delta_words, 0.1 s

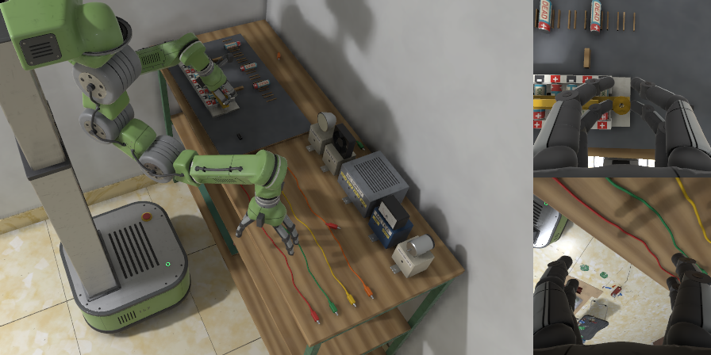R 71 1114 681, 6 99 -10, 92 -9 -38, 126, tips 18 -74 147, 18 74 147, -18 74 147, -18 -74 147. L -60 1121 1235, 43 87 24, 47 0 -88, 20, tips 18 18 147, 18 -18 146, -18 -19 147, -18 19 146. Base. Camera 1206, 5 78 62, 100 -6 0

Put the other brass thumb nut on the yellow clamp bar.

R right 0 L left 1 down 8 open 1t500500500i500500501m500508498r500493497 B500500500
